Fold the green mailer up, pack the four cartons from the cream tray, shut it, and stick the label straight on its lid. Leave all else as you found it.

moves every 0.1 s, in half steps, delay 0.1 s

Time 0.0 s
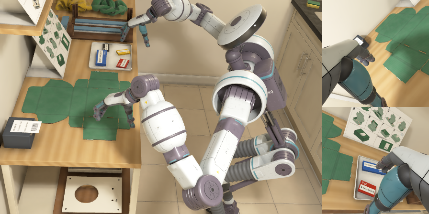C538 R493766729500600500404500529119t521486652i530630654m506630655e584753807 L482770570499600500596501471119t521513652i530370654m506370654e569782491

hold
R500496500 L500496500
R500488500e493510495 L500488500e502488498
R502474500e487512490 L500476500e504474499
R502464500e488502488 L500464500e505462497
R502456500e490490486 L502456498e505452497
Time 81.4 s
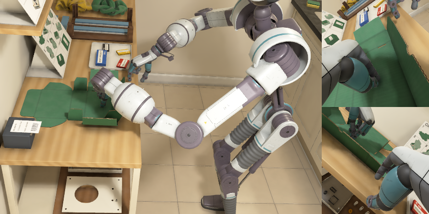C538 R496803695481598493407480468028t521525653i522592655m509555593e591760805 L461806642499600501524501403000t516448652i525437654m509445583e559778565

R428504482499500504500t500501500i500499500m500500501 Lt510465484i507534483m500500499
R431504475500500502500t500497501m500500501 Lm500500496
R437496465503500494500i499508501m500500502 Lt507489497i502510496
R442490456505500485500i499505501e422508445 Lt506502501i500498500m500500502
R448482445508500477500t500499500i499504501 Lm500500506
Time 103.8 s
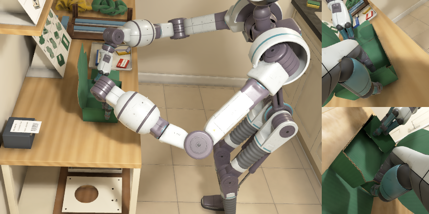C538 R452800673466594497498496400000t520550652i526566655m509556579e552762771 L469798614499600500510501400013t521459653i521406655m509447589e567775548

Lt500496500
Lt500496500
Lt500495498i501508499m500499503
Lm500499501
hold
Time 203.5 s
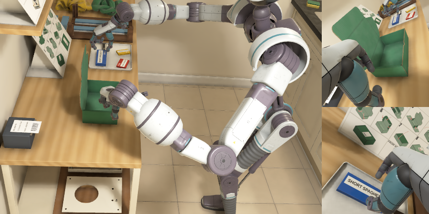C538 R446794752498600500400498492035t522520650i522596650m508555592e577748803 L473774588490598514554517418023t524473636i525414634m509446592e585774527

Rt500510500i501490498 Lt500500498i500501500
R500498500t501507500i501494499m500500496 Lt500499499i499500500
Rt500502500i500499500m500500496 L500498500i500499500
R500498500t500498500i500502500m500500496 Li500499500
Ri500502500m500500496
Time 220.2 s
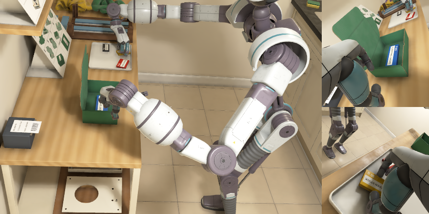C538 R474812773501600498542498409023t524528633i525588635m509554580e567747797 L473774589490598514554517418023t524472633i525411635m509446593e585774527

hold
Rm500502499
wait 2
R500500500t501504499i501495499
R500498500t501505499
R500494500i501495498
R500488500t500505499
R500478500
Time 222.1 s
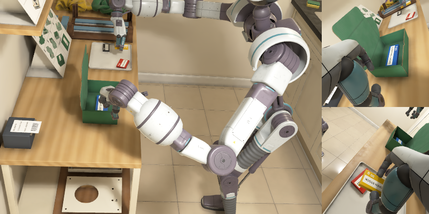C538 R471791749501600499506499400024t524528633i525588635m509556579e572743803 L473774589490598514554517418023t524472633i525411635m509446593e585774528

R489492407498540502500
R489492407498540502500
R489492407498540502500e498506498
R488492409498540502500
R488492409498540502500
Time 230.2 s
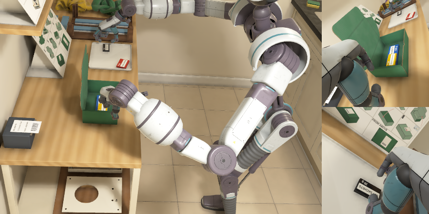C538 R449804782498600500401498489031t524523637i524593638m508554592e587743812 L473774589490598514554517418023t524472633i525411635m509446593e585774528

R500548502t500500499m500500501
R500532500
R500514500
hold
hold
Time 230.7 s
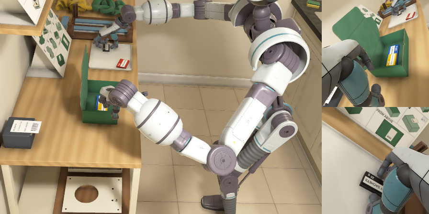C538 R449811783498600500401498490031t523523636i524594637m508554593e587746810 L473773589490598514554517418023t524472633i525411635m509446593e585774527

R500502500
R500504500
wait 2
R500506500t501503498i501496498
R500508500t501504498i501495498
R500508500
Rt500503500i500496500
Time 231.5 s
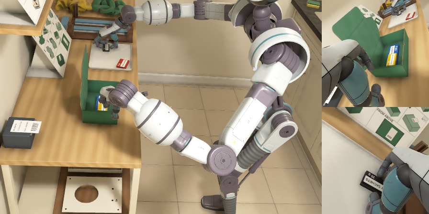C538 R449812783498600500401498490026t524526633i525590635m508554593e587746810 L473774589490598514554517418023t524472633i525411635m509446593e585774528

Rt500502500
R500504500i500498500
Rt500502499i500498499m500500499
Rt501506498i501494498m500500496
Rt501508498i501492498
Rt501506499i501494499m500500496
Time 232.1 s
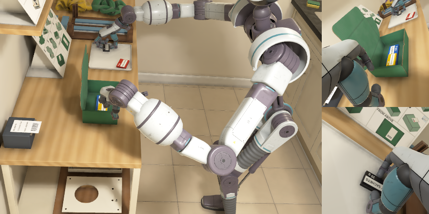C538 R449812783498600500401498490020t524529632i525586634m508554591e587746810 L473774589490598514554517418023t524472633i525411635m509446593e585774528

Rt500505499m500500496
R500500500m500500496
Rt500504499i500496499m500500496
Rt500503499m500500496
Rm500500496
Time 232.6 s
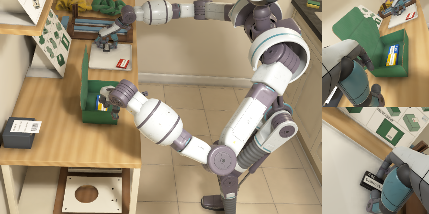C538 R449812783498600500401498490019t524530633i525585634m509555585e587746810 L473774589490598514554517418023t524472633i525411635m509446593e585774528

Rm500500496
Ri500496499m500500497
Rm500501497
hold
hold
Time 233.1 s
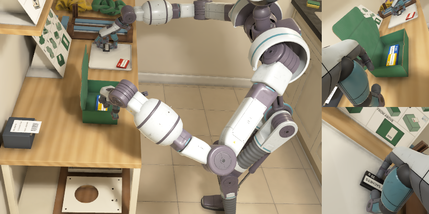C538 R449812783498600500401498490020t524530633i525586635m509555579e587746810 L473774589490598514554517418023t524472633i525411635m509446593e585774527

R500500500i501495499
R500498500t501504499
R500492500
R500488500t500504499
R498478500
R500468498
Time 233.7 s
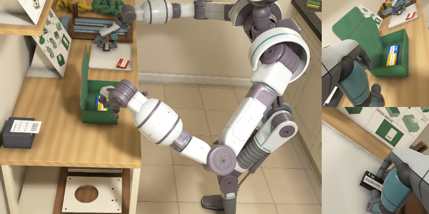C538 R449811783498600500401498490020t525530633i526586635m509556578e587745811 L473774589490598514554517418023t524472633i525411635m509446593e585774527

R501436492
R503412480
R508418449e494472509
R514446411
R518474389
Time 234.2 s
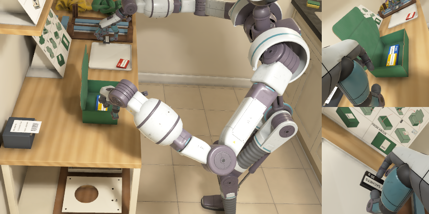C538 R450794776498600500401498490020t524530633i526586635m509556578e586740812 L473773589490598514554517418023t524472633i525411635m509446593e585774527

R517482385498502500500
R517490383
R519492384
R519490384
R519492384500500498500e463524468
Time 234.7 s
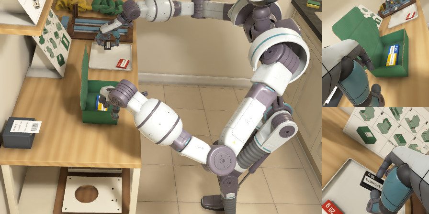C538 R455790747498600499400498491020t524530633i526586635m509556578e581746807 L473774589490598514554517418023t524472633i525411635m509446593e585774527

R517492383500502498500e457524463
R517490383
R519490385
R519490385
R519488384
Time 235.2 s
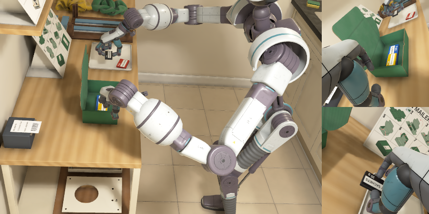C538 R460788717498600500400498492020t524530633i526586635m509556578e570754796 L473774589490599514554517418023t524472633i525411635m509446593e585774527

R517492383e449528439
R515496383500502500500e448526435
R509496384e445526428
R507504382e446530420
R501508383e447528414
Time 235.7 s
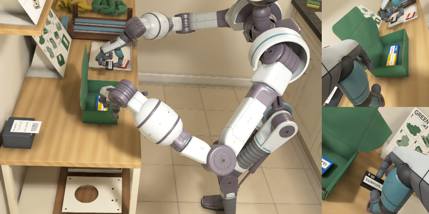C538 R464786688498600500400498493020t524530633i526586635m509556578e557761779 L473774589490599514555517418023t524472633i525411635m509446593e585774527

R497512382e450526409
R495516384500502500500e452524407
R495516384e456520406
R495514392e462518411
R495508428e477510442
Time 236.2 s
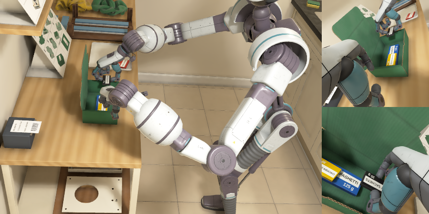C538 R463790658499600500400499494020t524530633i526586635m509556578e545766755 L473774589490599514554517418023t524472633i525411635m509446593e585774527

hold
R500498500
hold
hold
hold
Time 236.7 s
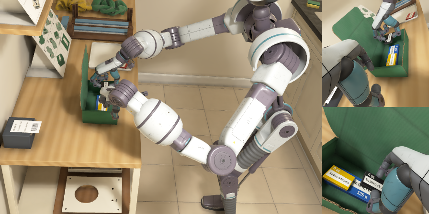C538 R463790652498600500400498494020t524530633i526586635m509556578e544767752 L473773589490598514554517418023t524472633i525411635m509446593e585774528

R494532499
R490562500
R492584501
R494576501
R498558500e514516502
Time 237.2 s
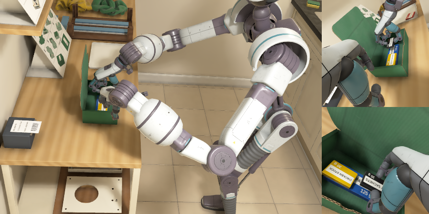C538 R461802652499600500400499494020t524530633i526586635m509556578e547772751 L473774589490598514554517418023t524472633i525411635m509446593e585774527

R500532500
R500510500
hold
hold
R500504500
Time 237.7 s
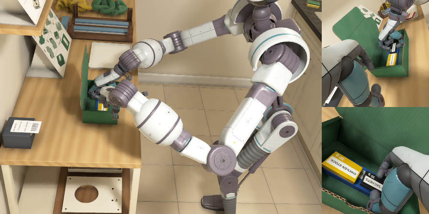C538 R461808652498600500400498494020t524530633i526585635m509556578e548773752 L473774589490598514554517418023t524472633i525411635m509446593e585774527

hold
Rt500502499i500497499
R500502500t500500501i500500501
R500498500t500499500i500501500
R500494500
R500484500t500499500i500501500
R500468500t500498500i500501500
R501442504t500494500i499505500m500500501
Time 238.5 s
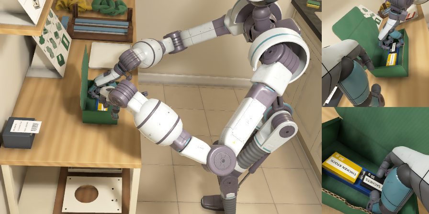C538 R461806652498600500400498494023t524529634i525588635m509556578e547772752 L473774589490598514554517418023t524472633i525411635m509446593e585774527

R505414509t500493501i499506501m500499507
R508400528500502502500t500496501m500498509e482460523
R509410554502504502500i500502501m500498509
R511436585501506504500t500501500m500500507
R510460603501508506500m500501505
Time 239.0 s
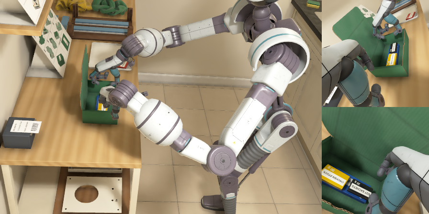C538 R462786660496600500400496495031t524523634i525593636m509553588e546764760 L473774588490598515554518418023t524472633i525411635m509446593e585774527

R512482613499508506500e548484589
R514492616501508506500e554482592
R520498615501508506500m500500501e562482593
R531508608501508506500e570486590
R540514606501508506500e579484590
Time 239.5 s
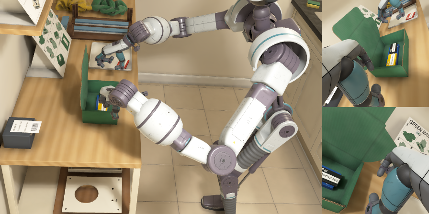C538 R466782688490600501401490502030t524523634i525594636m509554592e561761783 L473774589490598515554517418023t524472633i525411635m509446593e585774527

R550522601501508506500e585480589
R557528598499506504500e591474588
R560530595499506504500e594466584
R558530594501506504500e594456580
R560530595501506504500
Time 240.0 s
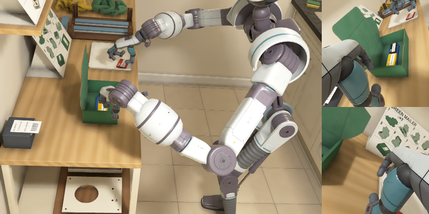C538 R479788713485599501402485508030t524523634i525594636m509554593e584753805 L473773589490598515554518418023t524472633i525411635m509446593e585774527

R560532595501506504500
R560530595499506504500
R560530595499506504500
R560530595501506504500
R547524574501504504500
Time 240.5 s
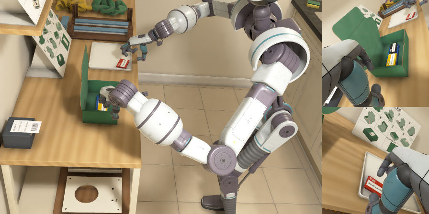C538 R494795737481598503403481513030t524523634i525594636m509554593e607734822 L473773589490598515554518418023t524472633i525411635m509446593e585774528

R524512538
hold
hold
hold
hold
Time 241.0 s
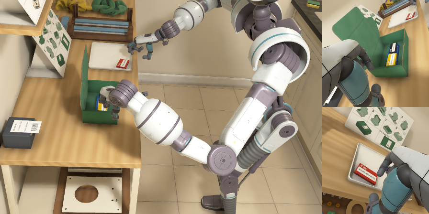C538 R498798744479598503403479515030t524523634i525594636m509554593e611728824 L473774588490598514555517418023t524472633i525411635m509446593e585774527

Rt516508504i499509503m500501507
Rt546531500i501534508m498514538
Rt560556486i506565496m496566561
Rt546574467i509564485m498619534
Rt508575456i510544479m500618492
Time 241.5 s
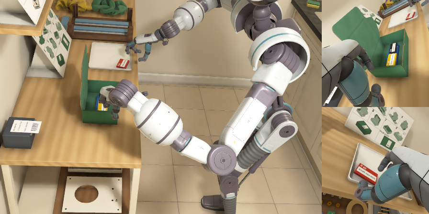C538 R498798744479598503403479515036t580562631i527645641m505592650e611728824 L473774589490598514554517418023t524472633i525411635m509446593e585774528

Rt487553466i508518487m502570470
Rt492523480i505506494m501514490
Rt494503500i503497503m500493506
Rt494489514i503488510m500438527
Rt483481523i503473521m501383498
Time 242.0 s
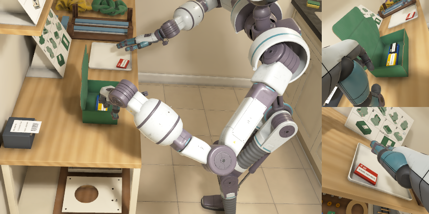C538 R498798744479598503403479515031t580624593i538672625m506677638e611728824 L473774589490598514554517418023t524472633i525411635m509446593e585774528

Rt473477521i502469521m501384448
Rt474482512m500431429
Rt481492504i500487507
Rt491496501m501498485
Rt497497502m501500492
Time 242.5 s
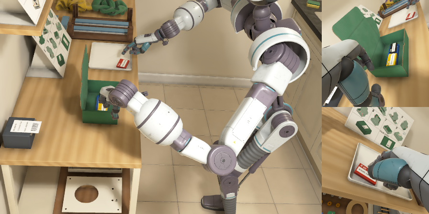C538 R498798744479598503403479515000t546599617i540638649m507549587e611728824 L473774589490598514554517418023t524472633i525411635m509446593e585774528

R500508500t500497501i500499500m500501494
R498544498t500498500
R497580495e494544489
R496580497
R496550499
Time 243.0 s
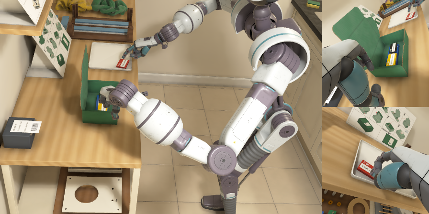C538 R498808744480598503403479514000t544596617i540636650m507550580e610734822 L473774589490598514555517418023t524472633i525411635m509446593e585774527

R500518500
R504508499
hold
Ri500497501
Ri500496502
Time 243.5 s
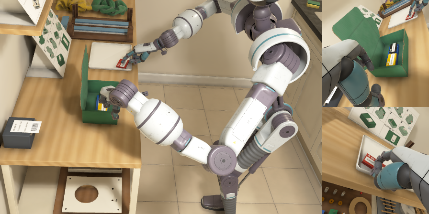C538 R498812744478598503404478515000t544596617i540639648m507550580e610736822 L473773589490598514554517418023t524472633i525411635m509446593e585774527

R500506500
Ri500496502
R493508503i500495502
R481508505
R470508507i500495502
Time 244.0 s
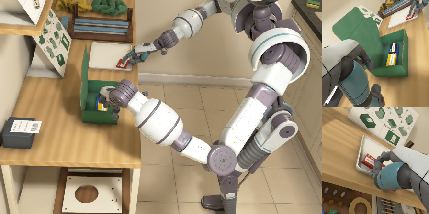C538 R497812744477597503404477515000t544596617i540637649m507550580e610736822 L473773589490598514554517418023t524472633i525411635m509446593e585774527

R466508511
R472508510i500496501
hold
R489490502
R484456501500500490500i499497501
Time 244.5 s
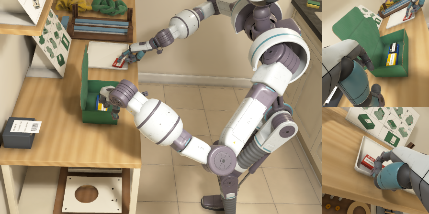C538 R491811745477597503404477514000t544596617i541635650m507550580e608738821 L473774589490598514554517418023t524472633i525411635m509446593e585774527

R462434500498502486500i499498501
R436432498497502481500i500502499
R420446495496504477500i500503499e424528467
R410450495496504475500i500503499
R430462497497502479500
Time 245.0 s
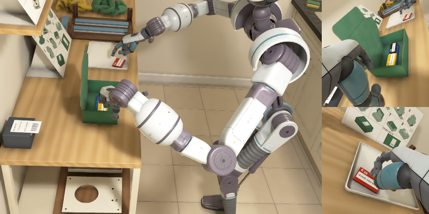C538 R478798745491600501402491517000t544596617i540635650m507550580e594742815 L473773589490598514555517418023t524472633i525411635m509446593e585774527

R464480498
hold
hold
R502500500
hold
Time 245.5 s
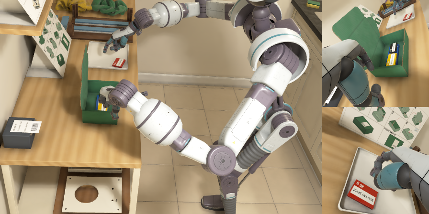C538 R472794744498600500401498517000t544596617i540636650m507550580e589743813 L473773589490598514554517418023t524472633i525411635m509446593e585774527

Rt499492510i497500501m500500501
Rt496465529i491498502m501501504
Rt489432537i489495503m501501507
Rt483406525i488494503m501503510
Rt483430509i491495501
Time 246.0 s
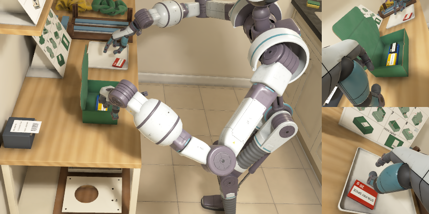C538 R471794744498600500401498517023t538549652i530633652m508550586e589743813 L473774589490598514554517418023t524472633i525411635m509446593e585774527

Rt487456496i493497500m500503505
Rt493481496m500502503
hold
hold
hold
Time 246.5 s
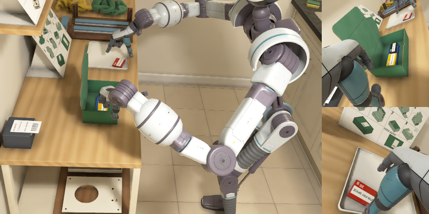C538 R471794744498600500401498517083t522486652i522624654m508554593e589743813 L473774589490598514554517418023t524472633i525411635m509446593e585774527

hold
hold
hold
hold
hold
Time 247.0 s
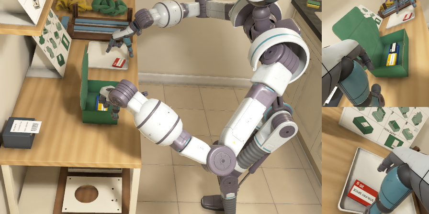C538 R471794744498600500401498517082t521487652i522624654m508554593e589743813 L473774589490598514554517418023t524472633i525411635m509446593e585774527

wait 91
R499502496t500507501i500499500
R499504492t500510501i500495500
R498506489500502500500t500512501i500493500
R498506489t500511501i500494499
R498506489500502500500t500511500
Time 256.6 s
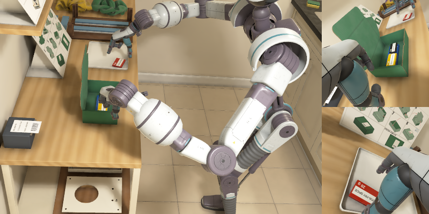C538 R471795743498600500402498518067t522498653i522615656m508554593e588745812 L473774589490598514554517418023t524472633i525411635m509446593e585774527

R500506490t500511500i500495499
R500506490500502500500t500510498i500493499
R498506489i500490496
R498506489t500504497i500495499
R498508489500502500500t500503496i500496496
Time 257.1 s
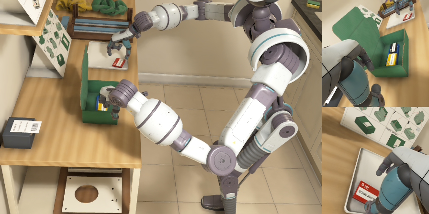C538 R471796740498600500402498519046t522513652i522603653m508554593e587747810 L473774589490598514554517418023t524472633i525411635m509446593e585774527

R499508492t500503500i500497500m500500499
R499508492t500508503i500490500m500500497
R499508492t500499501i500500498m500501500
R497508491t500501499i500500499m500500501
R497510493500502500500t500506501i501495499m500500498
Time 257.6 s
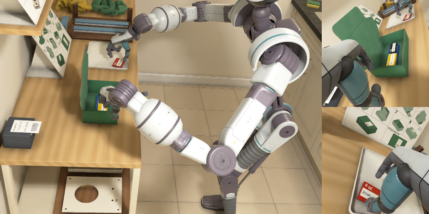C538 R470798738498600500402498520038t522517651i522597651m508555592e586749808 L473774589490598514554517418023t524472633i525411635m509446593e585774527

R499510494t500496500i500502498m500500501
R501512496t500498499i499502500m500500501
R498510498t500502500i500498500m500500499
R498510498t500513500i501488499m500499496
R500512498t501513500i502487498
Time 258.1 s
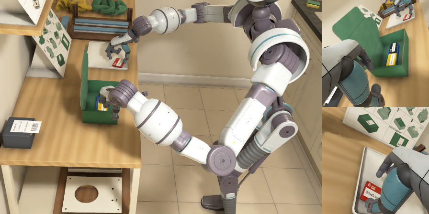C538 R470801737498600500402498521036t522519651i522596650m509554591e585751807 L473774589490598514554517418023t524472633i525411635m509446593e585774527

R502512500i501493498m500500496
R500512502t500503499m500500496
Rt500499500i500501500m500500496
R500504500i500502501m500500496
Rm500500496
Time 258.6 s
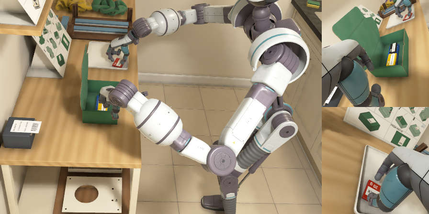C538 R470803737498600500402498521021t522529651i523586648m509554585e585752807 L473774589490598514554517418023t524472633i525411635m509446593e585774527

Rt500499500m500500496
Rm500501497
Rt498499500i500502500m500500499
R498498502t500492501i499508503m500500505
Rt499486502i498515505m500501509
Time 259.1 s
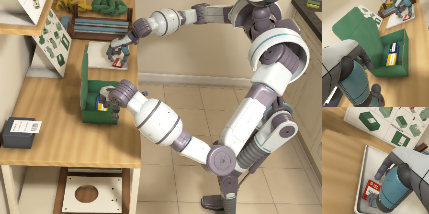C538 R470803737498600500402498521024t522527651i523589649m509554580e585752807 L473774589490598514554517418023t524472633i525411635m509446593e585774527

R496498501t500485502i498514505m500501509
Ri499509502m500500507
R496498499m500499505
R498502500
R500510500m500500501
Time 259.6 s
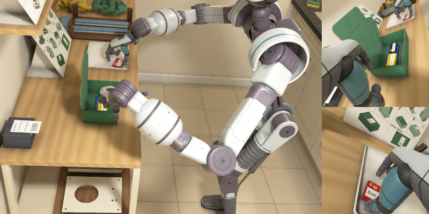C538 R469803737498600500402498521048t521511653i521605654m509554593e585752807 L473774589490598514554517418023t524472633i525411635m509446593e585774527

R500518500
R500518500
R500514500
hold
hold
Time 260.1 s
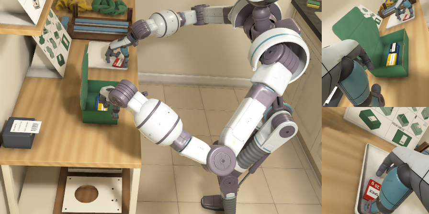C538 R469807737498600500402498521049t521511653i521605654m509554593e585753806 L473774589490598514554517418023t524472633i525411635m509446593e585774527

hold
R500498512
R500500524e508482511
R499500532
R497500532
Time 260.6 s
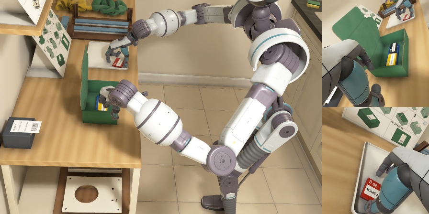C538 R469806741498600500402498521049t521511653i521605654m509554593e587750808 L473773589490598514554517418023t524472633i525411635m509446593e585774527

R496502524
R493500517
R492498511
R491500507
R493500503
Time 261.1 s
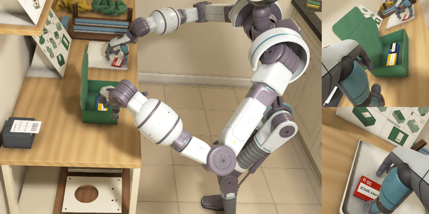C538 R468807745498600500402498521049t521511653i521605654m509554593e588749809 L473774589490598514554517418023t524472633i525411635m509446593e585774527

hold
hold
hold
R503502505500496500500t500503497i500495494
R507504507500494500500t501506492i501494492
R509508506i501495492
